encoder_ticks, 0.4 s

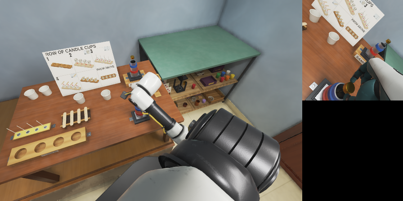R joints -1 20 128 7 -92 24, 403 -317 176, 0 -1 -100, 96 -26 0, 16, tips 15 26 124, 15 68 125, 6 44 63, -10 43 56, -22 42 51. Torso joints 445. Base. Head -45 52. Camera 44 -57 721, 44 -43 -79, -70 -71 0
2039,2278,3506,2123,1004,2321,16,15,26,124,15,68,125,6,44,63,-10,43,56,-22,42,51,445,0,0,2048,1539,2637

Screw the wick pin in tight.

1967,2618,3488,2622,1259,2084,17,15,24,124,15,69,125,6,45,72,-10,41,64,-22,41,57,445,0,0,2048,1539,2637
